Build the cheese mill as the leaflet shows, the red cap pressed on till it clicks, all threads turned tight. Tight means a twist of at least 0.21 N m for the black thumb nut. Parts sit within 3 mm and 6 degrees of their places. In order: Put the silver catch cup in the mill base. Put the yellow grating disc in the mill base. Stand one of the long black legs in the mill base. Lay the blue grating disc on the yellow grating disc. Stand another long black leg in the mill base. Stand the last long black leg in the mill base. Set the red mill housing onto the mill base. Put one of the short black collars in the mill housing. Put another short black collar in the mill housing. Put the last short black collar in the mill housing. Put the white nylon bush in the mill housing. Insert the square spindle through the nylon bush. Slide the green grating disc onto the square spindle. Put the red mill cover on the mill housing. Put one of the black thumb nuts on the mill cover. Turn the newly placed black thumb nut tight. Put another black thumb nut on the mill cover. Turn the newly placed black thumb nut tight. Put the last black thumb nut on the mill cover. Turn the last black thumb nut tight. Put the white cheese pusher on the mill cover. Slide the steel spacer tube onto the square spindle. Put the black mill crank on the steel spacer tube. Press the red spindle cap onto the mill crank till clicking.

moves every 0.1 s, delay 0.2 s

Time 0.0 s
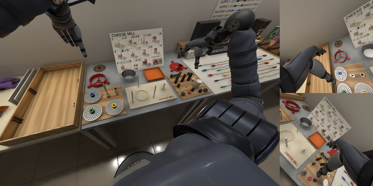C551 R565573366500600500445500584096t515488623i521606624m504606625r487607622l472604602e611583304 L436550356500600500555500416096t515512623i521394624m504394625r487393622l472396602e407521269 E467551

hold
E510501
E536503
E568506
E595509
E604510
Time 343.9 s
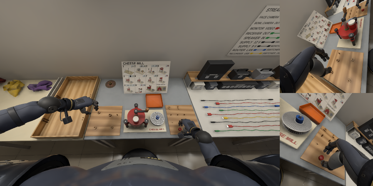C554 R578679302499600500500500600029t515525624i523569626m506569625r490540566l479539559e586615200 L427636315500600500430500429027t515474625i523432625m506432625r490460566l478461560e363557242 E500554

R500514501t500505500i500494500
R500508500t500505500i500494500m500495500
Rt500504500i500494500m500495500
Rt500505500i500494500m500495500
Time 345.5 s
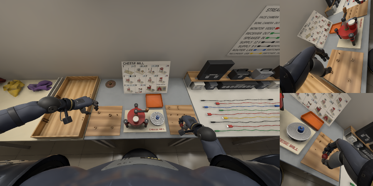C554 R571660304500600501496499600014t515531624i524560625m506561625r490540559l479539553e588615201 L427636315500600500430500429027t515474625i523432625m506432625r490460566l478461560e364557242 E500554

R467463518499494500500
R466468527500494501500
R464471528500493501500r499501499l500501499
R461473524500493500500
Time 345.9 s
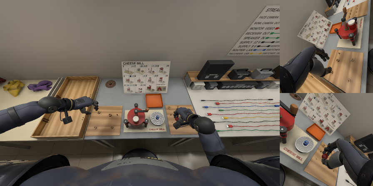C554 R557643311499600501487499599014t515531624i524560625m506561625r491541557l479540551e587622216 L427636316500600500430501429027t515474625i523432625m506432625r490460566l478461560e364557242 E500554

R456474517500492500500
R453475510500491500500i498493498r500502499l500501500
R451477503500491500500
R449480497500491501500e482502536
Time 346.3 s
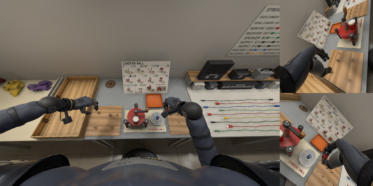C554 R538632318500600501475499597014t515531624i524560625m506561625r490542556l478541551e578628238 L427636315500600500430500429027t515474625i523432625m506432625r490460566l478461560e364557242 E500554

R449485491500491501500e492498534
R450489489500490500500e498495537
R449494496499490501500e498491544
R449500505499491501500e496488547
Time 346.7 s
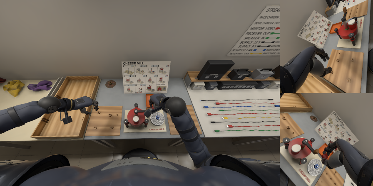C554 R516624315500600501462499592014t515532624i523560625m506561625r490543556l478542551e573627254 L427636315500600500430500429027t515474625i523432625m506432625r490460566l478461560e364557242 E500554

R455510508500492501500e495489535
R465517507500493501500e498492522
R480519504e505494512
R493516501e508497503
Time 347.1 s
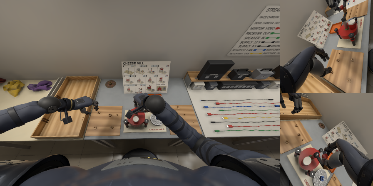C554 R497628317500600501451500587014t515532624i523560625m506561625r490543556l478542551e571623269 L428636315500600500430500429027t515474625i523432625m506432625r490460566l478461560e364557241 E500554

R500510500
R501504500
hold
hold
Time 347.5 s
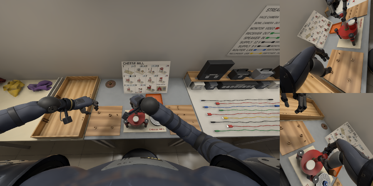C554 R495632318499600500450499587014t515532624i523560625m506561625r490543556l478542551e573622270 L427636315500600500430500429027t515474625i523432625m506432625r490460566l478461560e363557242 E500554

R499503499500499500500
R500506498
R500508498
R500507499
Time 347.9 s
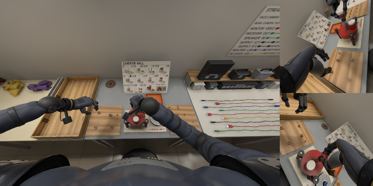C554 R495634318499600500450499586014t515532624i523560625m506561625r490543556l478542551e574622269 L427636315500600500430500429027t515474625i523432625m506432625r490460566l478461560e364557242 E500554

R500504499
hold
hold
hold
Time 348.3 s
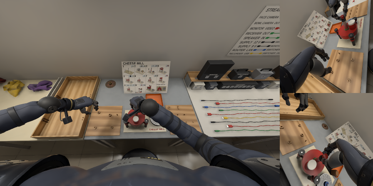C554 R494635318499600501450499586014t515532624i523560625m506561625r490543556l478542551e574623269 L427636316500600500430501429027t515474625i523432625m506432625r490460566l478461560e364557242 E500554

R501497500
R501493500
R500494500t501511497i499493498m500495498
hold
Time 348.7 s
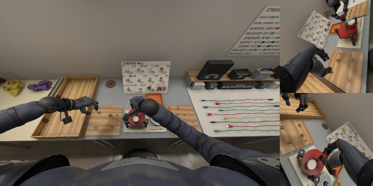C554 R495634317499600500450499586014t515532624i523560625m506561625r490543556l478542551e574623269 L427636315500600500430500429027t515474625i523432625m506432625r490460566l478461560e364557242 E500554

hold
hold
R500502500
R501505500
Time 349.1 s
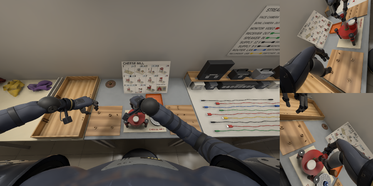C554 R495633317499600500450499586014t515532624i524560625m506561625r490543556l478542551e574622269 L427636315500600500430500429027t515474625i523432625m506432625r490460566l478461560e364557242 E500554

R501506500
R500505500
hold
hold
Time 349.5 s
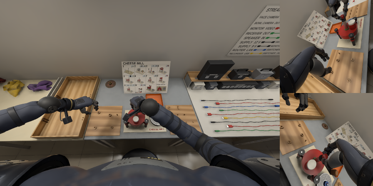C554 R495635318499600500449499586014t515532624i524560625m506561625r490543556l478542551e574623268 L427636315500600500430500429027t515474625i523432625m506432625r490460566l478461560e364557242 E500554

hold
R500502500t501518494i498491497m500492497
R500504500t502523492i498488496m500490496
R500504500
R500504500m500489495
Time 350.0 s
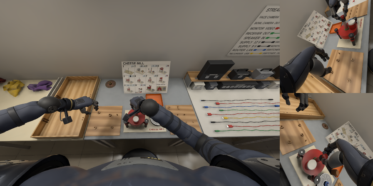C554 R495636318499600500450499586013t515532624i523559625m506561625r490543556l478542551e574623268 L427636315500600500430500429027t515474625i523432625m506432625r490460566l478461560e364557242 E500554

R500505500
R501506500t503526490i498487495m499488495
R501507500t503527489m499488495
R501508500
